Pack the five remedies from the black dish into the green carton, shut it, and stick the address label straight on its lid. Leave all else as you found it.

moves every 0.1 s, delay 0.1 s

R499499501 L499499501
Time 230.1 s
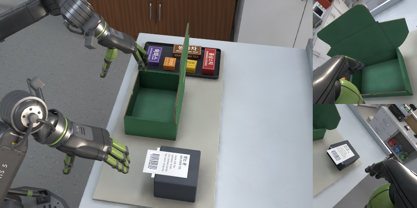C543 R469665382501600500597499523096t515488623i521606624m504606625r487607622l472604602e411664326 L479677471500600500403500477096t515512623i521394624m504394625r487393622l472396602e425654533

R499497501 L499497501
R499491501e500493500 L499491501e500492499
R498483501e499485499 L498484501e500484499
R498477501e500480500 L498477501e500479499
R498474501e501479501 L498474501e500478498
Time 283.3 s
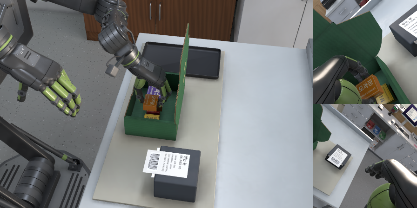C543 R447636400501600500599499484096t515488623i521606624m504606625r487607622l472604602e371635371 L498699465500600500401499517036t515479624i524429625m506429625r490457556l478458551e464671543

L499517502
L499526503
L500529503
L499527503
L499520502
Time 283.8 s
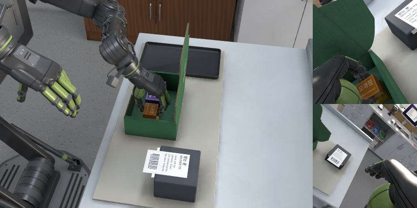C543 R447636400501600500599499484096t515488623i521606624m504606625r487607622l472604602e371635371 L498709465499600500401499517036t515479624i524429625m506429625r490457556l478458551e462677544

L499510501
hold
hold
hold
hold
Ri501500500r500492501l500499501
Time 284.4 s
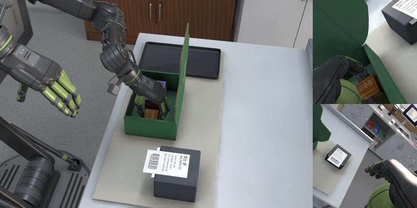C543 R447636400501600500599499484096t515488623i521606624m504606625r487607622l472604602e371635371 L498715465500600500401500517036t515480624i524429625m506429625r490457556l478458551e461680545

Ri502500500m501500500r500462496l502480507
Rm502500500r502438471l505448498
Ri502500500m502500500r503449450l507439471
Rr503477452l505461452
Rl502488465
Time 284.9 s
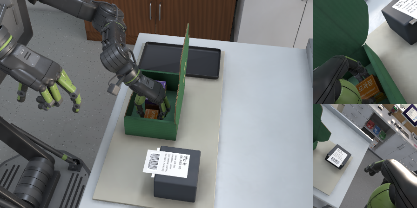C543 R447636400501600500599499484096t515488623i524605624m506606625r490541582l478541587e371635371 L498715465500600500401500517036t515480624i524429625m506429625r490457556l478458551e461680545

Rr500500492l500501484
Rr500500498l501500497
R502500502501500500500t500511501i500485501m500488500l500501497 Lt501495499i499503499m500502499
R508504504504500500500t500512501 Lt501500500i500501500m500501500
R514507507508499500500t500513501i500488500m500488500 Lt500502500i500498500m500498500
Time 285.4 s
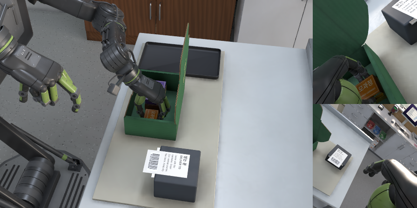C543 R448637400501600502599500484088t515494624i524595626m506599625r490540566l479539560e371635371 L498715465500600500401500517036t515480624i524429625m506429625r490457556l478458551e461680545

R518510508510499499500t500512500i500489500m500488500 Lt500504500i500496500m500496500
R522512509512499499500t500512500i500488500m500488500 L499493501t500504500i500495500m500495500
R524514510513499500500t500511500i500490500m500488500 L499482501t500502500i500495500m500495500r500501501l500501501
R526514510514499499500t500504500m500495500 L500469505498500500500m500497500r500501502l500500503e506485504
R526515510514499499500t500503500m500495500 L501460514495500501500r500502506l500501504e508483513
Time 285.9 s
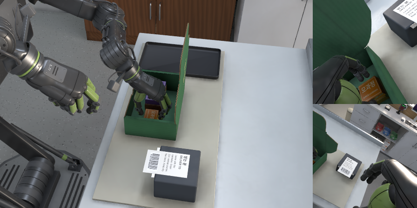C543 R460644405500597523599503486052t515512625i524578626m506581625r490540566l478539560e375635371 L498710465499600500401499517047t515484624i524423625m506423625r490458556l478459552e462678545

R526515511515499499500t500503500 L504461528491501503500r500501504l501503504
R527515512515499499500t500504500 L506472543486501505500r500502504l501502505
R527515512514500499500t500505499i499496499m500497499r500500499 L508482553483501506500r500502503
R527516511514500499500t500500499i500499500m500499500r499500500 L508485555482502506500r500501503
R527516510515499499500t499500500i500501500 L508486554482502506500l500500502
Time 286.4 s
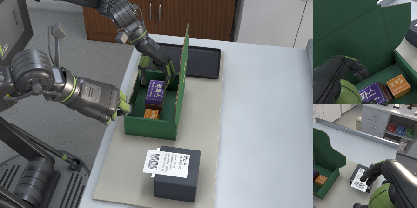C543 R475652412500588548599505489043t515518624i523575625m506576625r490540566l478539560e381636371 L501695484492597477402497519047t515484624i524422625m506422625r490461563l479461558e463677566

R526516509515499499500t500499500m500501500 L508486554482502506500r500499501e478509558
R526515510514499499500 L508487553482502506500r500499501e475505555
R527515511514499499500r501500500 L508487553482501506500r500499501
R527516511514499499500 L510487552481501506500
R527516511514500499500e523507506 L512488549481502506500r500500501
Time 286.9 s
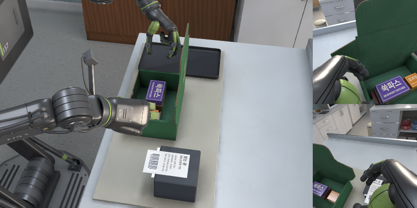C543 R490661418499571571600507494045t515517624i524577625m506577625r490540566l478539560e391639373 L505687512481582446403493523047t515484624i524422625m506422625r490460565l478461560e450681596

R527516511514500500500 L516489542482502506500
R527516511515499499500 L521489535482502506500
R527517510515499499500 L527490526482502506500
R526517510514499499500 L533492517482502506500
R525515510513499499500e526530515 L538493507482501506500
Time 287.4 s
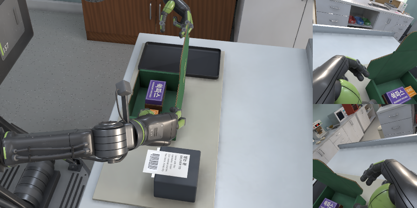C543 R506670424498549587600508498045t515517624i524577625m506577625r490540566l478539560e405647377 L517681530471557423405492530047t515484624i524422625m506422625r490460566l478461560e443683604

R523514510512500500500e524531516 L539494497483501506500
R518512508510500500500e522526516 L530496489485501505500
R514508506508499499500e518522516 L515498484489501503500
R508505504505500499500e514517512 L504499487493500502500
R502501503e507508506
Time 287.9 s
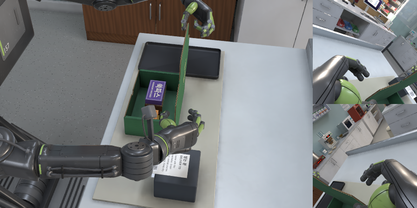C543 R517676429497531595600507501045t515517624i524577625m506577625r490540566l478539560e417661385 L532678526465531412406492535047t515484624i524422625m506422625r490460566l478461560e454683589

Re503500502 L499499500
R498498501500500500500
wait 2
R499499501
hold
R498497502
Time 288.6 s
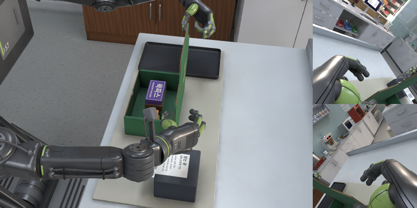C543 R517676429497530595600507501045t515517624i524577625m506577625r490540566l478539560e418662386 L533678525465530411406492534047t515484624i524422625m506422625r490460566l478461560e454683587

hold
hold
hold
hold
Re503511504
Re503517506
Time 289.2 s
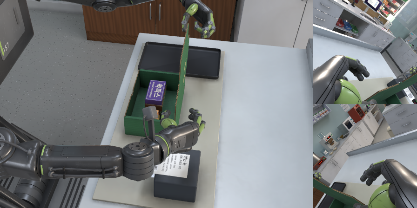C543 R517676429497530595600507501045t515517624i524577625m506577625r490540566l478539560e418662386 L532678525465530411406492534047t515484624i524422625m506422625r490460566l478461560e454683587

Re505519508
R499498501e504518509
Re505516509
R499498501e505515510
Re506516512
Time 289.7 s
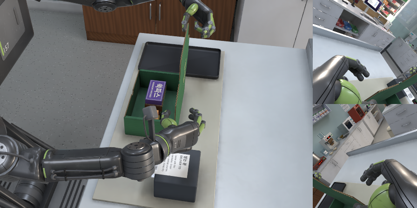C543 R517676429497530595600507501045t515517624i524577625m506577625r490540566l478539560e418672389 L532678525465530411406492534047t515484624i524422625m506422625r490460566l478461560e454683588

Re507516513
Re507515514
R499498501e508514515
Re509513516
Re510512517
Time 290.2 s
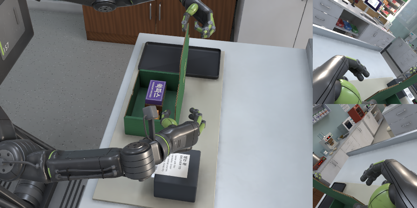C543 R517676429497530595600508500045t515517624i524577625m506577625r490540566l478539560e421680396 L532678525465530411406492534047t515484624i524422625m506422625r490460566l478461560e454683588

Re510511518
Re511509518
Re510506516
hold
hold
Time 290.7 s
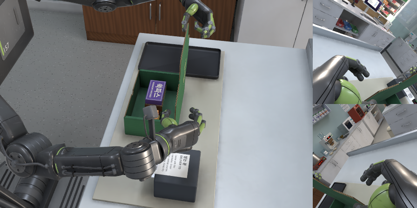C543 R517676429497530595600508501045t515517624i524577625m506577625r490540566l478539560e425686405 L532678525465530411406492534047t515484624i524422625m506422625r490460566l478461560e454683587

L498499500
hold
hold
R500499510 L497499490t500497500i499502500m500502500l500500499
R502500521 L495499479t500492499i499504499m500504499r500500498l501500498
R504501529 L494500471t500497500i500502500m500501500r499500500l501500500
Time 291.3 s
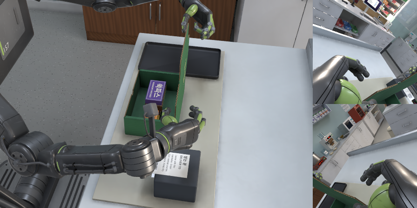C543 R517676432497530595600508501046t515517624i524577625m506577625r490540566l478539560e426687406 L532678522465530411406492534045t515483624i524423625m506423625r490460566l478461559e454684587

R504501533 L494500468t500502500i500499500r500500501
R504501534500501499500 L493499466500499499500r500500501l500500501
R504502531499503499500 L494499468500497499500
R502501521499508500500 L495500478500492500500
R500500512500514500500 L496499489500486500500
